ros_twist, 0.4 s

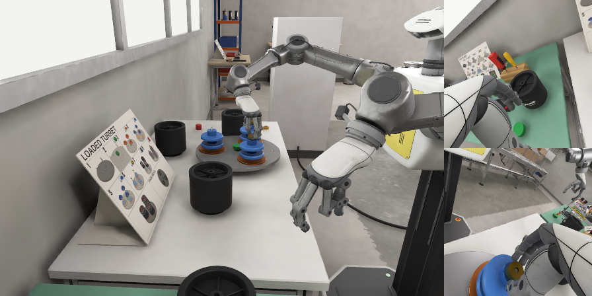R 604 -113 151, 0 0 -100, -41 91 0, 34, tips 15 26 134, 25 76 136, 7 76 135, -11 44 68. L 502 550 235, 0 0 -100, -84 -54 0, 71, tips 12 -8 134, 26 -94 135, 7 -94 136, -11 -44 71. Base. Camera 651 1055 568, 6 -92 -38, -100 -6 0

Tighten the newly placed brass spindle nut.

right_twist: {linear: {x: 0.002, y: 0.001, z: 0.000}, angular: {x: 0.01, y: -0.01, z: 1.36}}
right_gripper: {position: 0.033}
right_thumb: {thumb_x: 0.000, thumb_y: 0.000, thumb_z: 0.000}
right_index: {index_x: 0.000, index_y: 0.000, index_z: 0.000}
right_middle: {middle_x: 0.000, middle_y: 0.000, middle_z: 0.000}
right_ring: {ring_x: 0.000, ring_y: 0.001, ring_z: 0.003}
left_twist: {linear: {x: 0.000, y: 0.000, z: 0.000}, angular: {x: 0.00, y: 0.00, z: 0.00}}
left_gripper: {position: 0.071}
left_thumb: {thumb_x: 0.000, thumb_y: 0.000, thumb_z: 0.000}
left_index: {index_x: 0.000, index_y: 0.000, index_z: 0.000}
left_middle: {middle_x: 0.000, middle_y: 0.000, middle_z: 0.000}
left_ring: {ring_x: 0.000, ring_y: 0.000, ring_z: 0.000}
cmd_vel: {linear: {x: 0.000, y: 0.000}, angular: {z: 0.000}}
